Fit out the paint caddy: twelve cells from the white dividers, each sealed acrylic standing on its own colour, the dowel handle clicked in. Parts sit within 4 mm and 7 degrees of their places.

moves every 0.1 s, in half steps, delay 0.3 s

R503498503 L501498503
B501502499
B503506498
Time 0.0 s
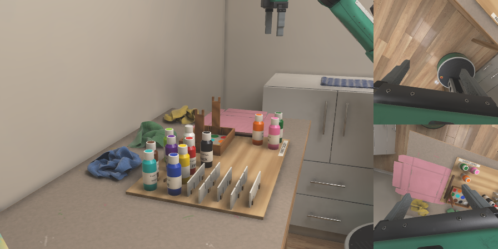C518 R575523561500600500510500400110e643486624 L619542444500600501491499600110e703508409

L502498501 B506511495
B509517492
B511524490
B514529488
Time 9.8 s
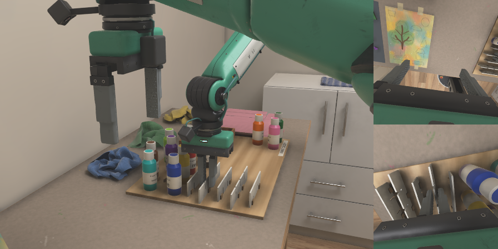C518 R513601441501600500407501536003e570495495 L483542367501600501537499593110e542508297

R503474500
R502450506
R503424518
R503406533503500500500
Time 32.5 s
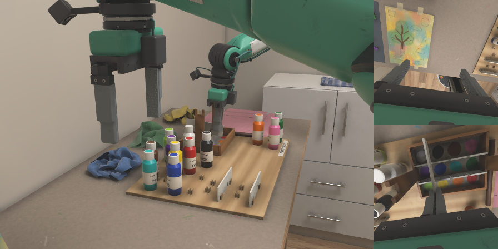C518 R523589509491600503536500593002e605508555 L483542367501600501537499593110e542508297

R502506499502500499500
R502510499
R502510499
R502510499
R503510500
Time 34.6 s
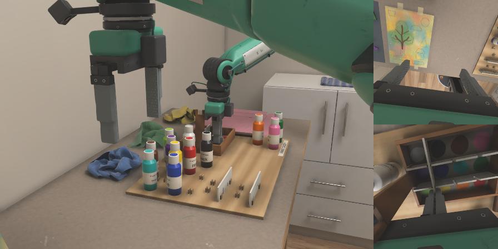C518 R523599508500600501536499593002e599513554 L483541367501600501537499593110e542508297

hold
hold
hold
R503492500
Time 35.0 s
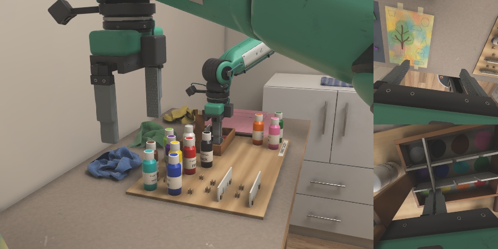C518 R523599508500600501536499593013e599513554 L483541367501600501537499593110e542508297

R501474502
R500454500
R502440499500496500500
R502438493500488500500e509478493
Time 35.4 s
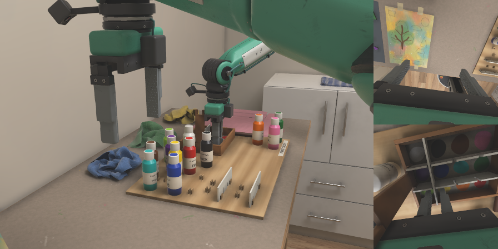C518 R523599508500600501536499593018e599513554 L483541367501600501537499593110e542508297

R503452475498476501500e499482488
R503472458500468500500
R502488448500464500500
R503496445500462500500
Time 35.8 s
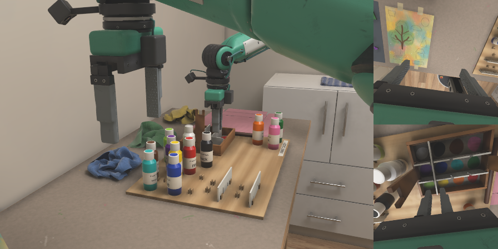C518 R523588508500600501532499595018e602508553 L483541367501600501537499593110e542508297

R504498446500462500500
R506500445498464501500
R504500444498464501500
R503498445500464500500
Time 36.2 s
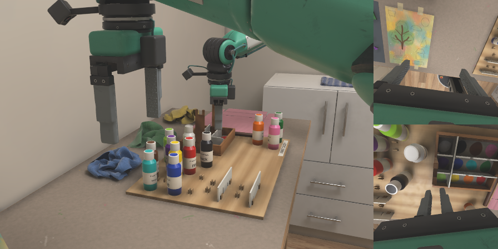C518 R523584497500600501507499600018e598507550 L483542367501600501537499593110e542508297

R503498445500464500500e469498473
R504498444500464500500e469500473
R504498444499462498500e468504475
R503498445497462500500e468506475
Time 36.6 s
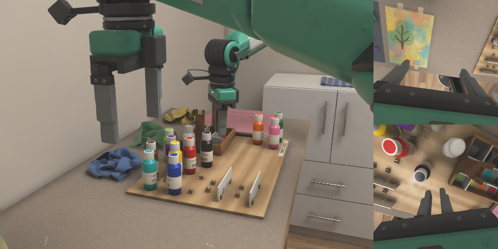C518 R524584484500600501478499598018e592507546 L483541367501600501537499593110e542508297

R503498445498464501500
R504498446500464500500
R504500446500464500500
R503498445498464501500
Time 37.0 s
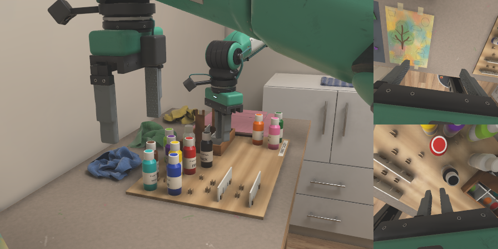C518 R524584472500600500452500588018e585507540 L483541367501600501537499593110e542508297

R503498445498464501500
R504502446500464500500
R504512449500464500500
R504524456500464500500
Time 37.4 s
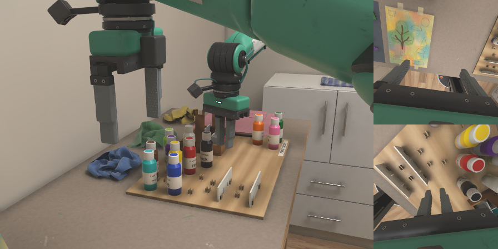C518 R524584459500600500430500571018e579508534 L483542367501600501537499593110e542508297

R504534472499466498500e475522481
R503534488497472500500
R502520496498486501500
R503506500
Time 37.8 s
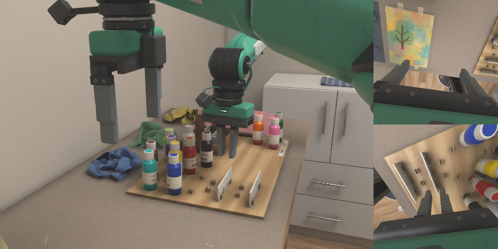C518 R525587448500600501413500549018e572511527 L483542367501600501537499593110e542508297

hold
R504498502500500500500
R504500505
R508512517
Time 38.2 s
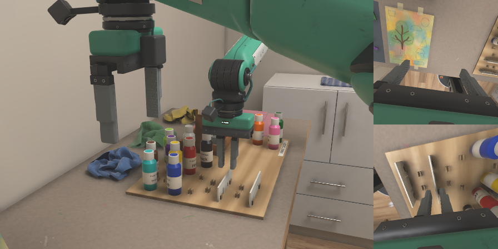C518 R525592446500600500407500537018e570514526 L483541367501600501537499593110e542508297

R512526529
R513532530
R511532524
R508524514
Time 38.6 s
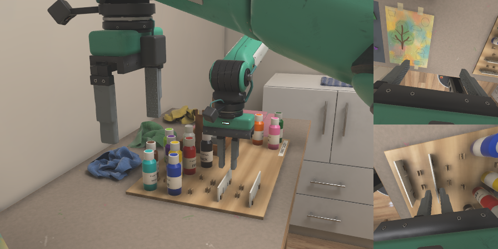C518 R525593447500600500407500537018e570514527 L483542366501600501537499593110e542508297

R505514506
R502504503
hold
hold
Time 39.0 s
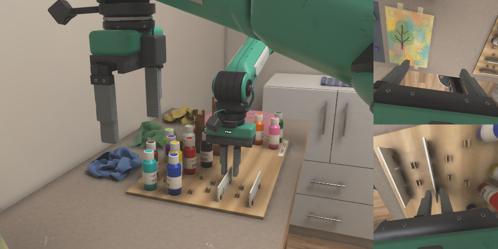C518 R527600453500600500407500537018e571518531 L483541367501600501537499593110e542508297

R503498500500498500482
hold
hold
hold
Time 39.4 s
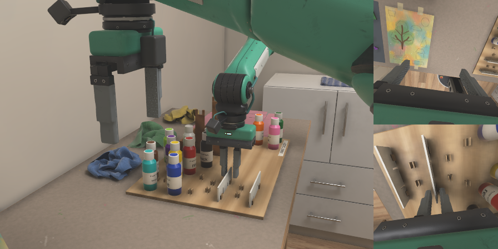C518 R527601453500600500407500537017e571518531 L483542367501600501537499593110e542508297

hold
R503486500500504500500
R503466500500506500500
R502444503498516501500
R502428506497528502500
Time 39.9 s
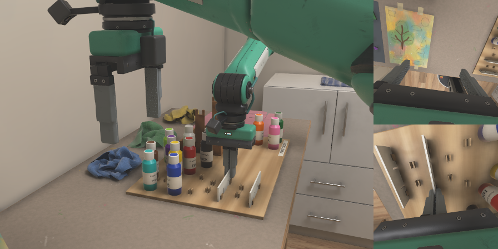C518 R527601453500600500407500536002e571518531 L483542367501600501537499593110e542508297

R503420513498534501500e531456504
R502422522498536501500e535454506
R500424530498536501500
R502430539498534501500
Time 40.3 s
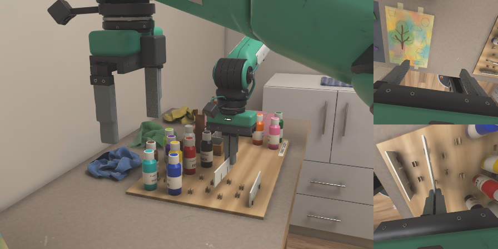C518 R527590453500600499412500547002e575513532 L483541367501600501537499593110e542508297

R505438549498534501500
R504444558500536503500
R503454566500536503500
R502464572498534501500
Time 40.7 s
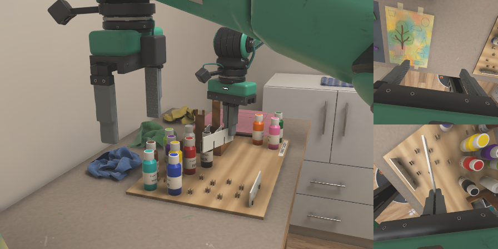C518 R527574459498600498428500569002e583504535 L483542367501600501537499593110e542508297

R502474577500534500500e546494533
R503482579501534502500e545496531
R504488580500536503500e545502531
R504496580500536503500
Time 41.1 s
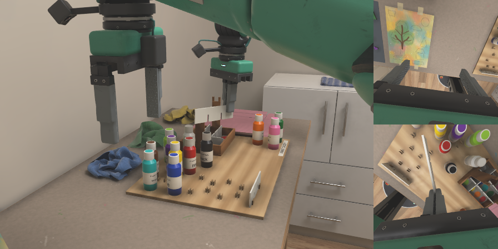C518 R527564473496600498449500586002e594501543 L483541367501600501537499593110e542508297

R504502580500534503500
R504508580501534502500
R503520576501534502500
R502532572501536502500
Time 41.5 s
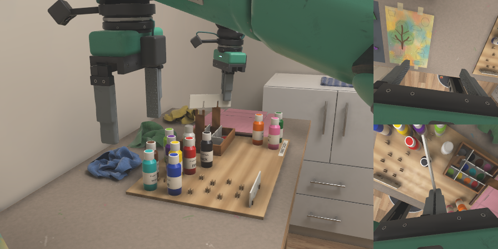C518 R527561491494600499474500597002e604501550 L483542367501600501537499593110e542508297

R502546562501536502500e520516520
R504558550500534503500e513518517
R504566538500534503500e504520515
R502572526501536502500
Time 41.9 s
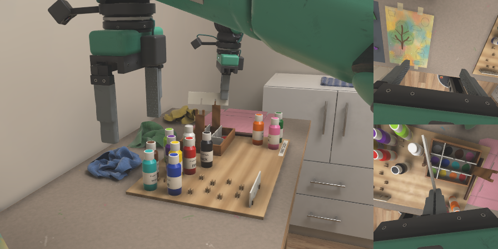C518 R528566508493600501501499600002e612505557 L483541367501600501537499593110e542508297

R501568514501530502500
R502556506501520502500
R501534502501510502500
R503512500
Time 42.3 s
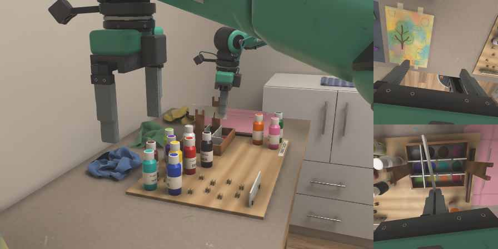C518 R528580517492600503527499596002e613509560 L483541367501600501537499593110e542508297

hold
hold
hold
hold
